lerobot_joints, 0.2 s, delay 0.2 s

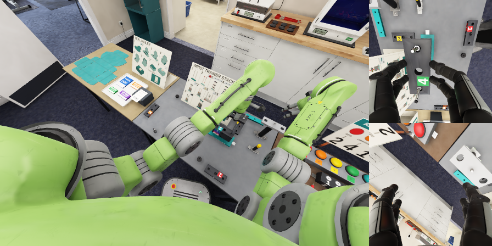R joints 28 -1 81 37 140 103 14, 585 -509 280, 39 -37 -84, -16 88 -45, 126, tips 18 -74 147, 18 74 147, -18 74 147, -18 -74 147. L joints -42 22 73 20 60 -148 77, 475 -158 285, 2 -2 -100, -90 44 -2, 43, tips 19 4 145, 18 -55 147, -18 -55 146, -18 4 146. Torso joints 726. Base. Camera 100 10 796, 49 10 -87, 19 -98 0
{"right_j1.pos": 28.3, "right_j2.pos": -0.9, "right_j3.pos": 81.0, "right_j4.pos": 36.6, "right_j5.pos": 140.0, "right_j6.pos": 102.6, "right_j7.pos": 13.6, "right_grip.pos": 100, "right_thumb_x.pos": 18.4, "right_thumb_y.pos": -73.9, "right_thumb_z.pos": 146.6, "right_index_x.pos": 18.4, "right_index_y.pos": 73.8, "right_index_z.pos": 146.7, "right_middle_x.pos": -18.4, "right_middle_y.pos": 73.8, "right_middle_z.pos": 146.7, "right_ring_x.pos": -18.4, "right_ring_y.pos": -73.8, "right_ring_z.pos": 146.7, "left_j1.pos": -42.1, "left_j2.pos": 22.0, "left_j3.pos": 72.6, "left_j4.pos": 19.9, "left_j5.pos": 60.2, "left_j6.pos": -148.2, "left_j7.pos": 76.5, "left_grip.pos": 34, "left_thumb_x.pos": 18.8, "left_thumb_y.pos": 4.2, "left_thumb_z.pos": 145.4, "left_index_x.pos": 18.4, "left_index_y.pos": -55.1, "left_index_z.pos": 146.8, "left_middle_x.pos": -18.4, "left_middle_y.pos": -54.8, "left_middle_z.pos": 146.5, "left_ring_x.pos": -18.4, "left_ring_y.pos": 4.4, "left_ring_z.pos": 145.7, "t1.pos": 725.8, "forward.pos": 0.0, "left.pos": 0.0, "turn_left.pos": 0.0}

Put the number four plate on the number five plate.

{"right_j1.pos": 28.2, "right_j2.pos": -1.0, "right_j3.pos": 81.0, "right_j4.pos": 36.7, "right_j5.pos": 140.0, "right_j6.pos": 102.7, "right_j7.pos": 13.6, "right_grip.pos": 100, "right_thumb_x.pos": 18.4, "right_thumb_y.pos": -73.8, "right_thumb_z.pos": 146.7, "right_index_x.pos": 18.4, "right_index_y.pos": 73.6, "right_index_z.pos": 146.7, "right_middle_x.pos": -18.4, "right_middle_y.pos": 73.6, "right_middle_z.pos": 146.7, "right_ring_x.pos": -18.4, "right_ring_y.pos": -73.6, "right_ring_z.pos": 146.7, "left_j1.pos": -42.1, "left_j2.pos": 16.4, "left_j3.pos": 64.0, "left_j4.pos": 29.1, "left_j5.pos": 51.9, "left_j6.pos": -137.4, "left_j7.pos": 68.4, "left_grip.pos": 23, "left_thumb_x.pos": 18.7, "left_thumb_y.pos": -19.9, "left_thumb_z.pos": 130.3, "left_index_x.pos": 18.4, "left_index_y.pos": -7.1, "left_index_z.pos": 138.8, "left_middle_x.pos": -18.4, "left_middle_y.pos": -6.0, "left_middle_z.pos": 137.6, "left_ring_x.pos": -18.4, "left_ring_y.pos": -30.8, "left_ring_z.pos": 120.5, "t1.pos": 725.9, "forward.pos": 0.1, "left.pos": 0.0, "turn_left.pos": 0.0}
